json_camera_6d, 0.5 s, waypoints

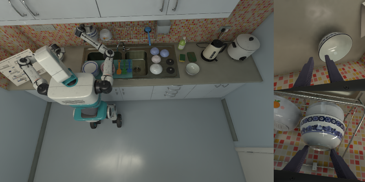R -493 -643 1315, -2 -58 82, -100 3 0, 69. L -885 -442 1534, -31 -6 95, -94 18 -30, 36. Base. Camera 1350, -2 -39 -92
{"right": {"position": [-0.493, -0.643, 1.315], "rotation": [0.026, 0.816, 0.578, -1.000, 0.031, 0.002], "gripper": 0.069}, "left": {"position": [-0.885, -0.442, 1.534], "rotation": [0.149, 0.982, 0.112, -0.938, 0.177, -0.298], "gripper": 0.036}, "base": [0.000, 0.000, 0.000]}

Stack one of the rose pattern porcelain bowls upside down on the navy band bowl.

{"right": {"position": [-0.496, -0.634, 1.345], "rotation": [0.047, 0.818, 0.573, -0.999, 0.050, 0.010], "gripper": 0.059}, "left": {"position": [-0.900, -0.451, 1.582], "rotation": [0.068, 0.938, 0.341, -0.936, 0.179, -0.304], "gripper": 0.036}, "base": [0.000, 0.000, 0.000]}
